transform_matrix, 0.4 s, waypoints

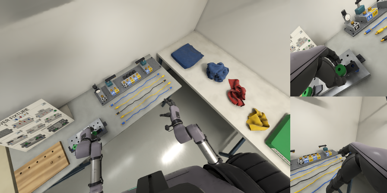R 342 -197 1090, 57 32 -75, 75 -57 33, 96, tips 15 -12 123, 26 105 124, 5 106 125, -16 106 122, -40 102 103. L 339 369 942, 0 0 -100, -94 -34 0, 45, tips 15 -17 124, 23 -77 125, 5 -77 125, -11 -40 66, -27 -38 60. Base. Camera 213 -17 1765, 35 -11 -93, -30 -95 0
right matrix: 0.327 0.751 0.574 0.342 0.754 -0.573 0.320 -0.197 0.569 0.328 -0.754 1.090; gripper: 0.096; thumb: 0.015 -0.012 0.123; index: 0.026 0.105 0.124; middle: 0.005 0.106 0.125; ring: -0.016 0.106 0.122; little: -0.040 0.102 0.103
left matrix: 0.344 -0.939 -0.001 0.339 -0.939 -0.344 0.004 0.369 -0.004 -0.001 -1.000 0.942; gripper: 0.045; thumb: 0.015 -0.017 0.124; index: 0.023 -0.077 0.125; middle: 0.005 -0.077 0.125; ring: -0.011 -0.040 0.066; little: -0.027 -0.038 0.060
base: 0.000 0.000 0.000

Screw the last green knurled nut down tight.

right matrix: 0.327 0.751 0.574 0.341 0.754 -0.573 0.320 -0.197 0.569 0.328 -0.754 1.090
left matrix: 0.791 -0.612 -0.002 0.339 -0.612 -0.791 0.001 0.369 -0.002 0.001 -1.000 0.942
